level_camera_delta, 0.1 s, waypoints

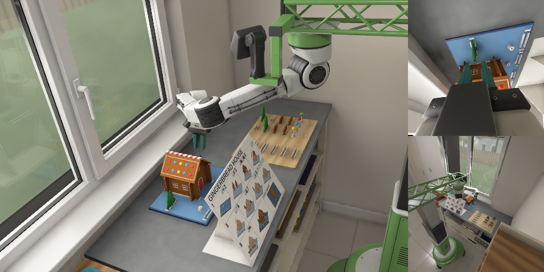R -118 915 1428, -9 98 -17, 89 0 -45, 26. Base. Camera 1052, -6 52 85, 99 11 0

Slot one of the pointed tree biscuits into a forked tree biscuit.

R585491578499500500500 B499500500
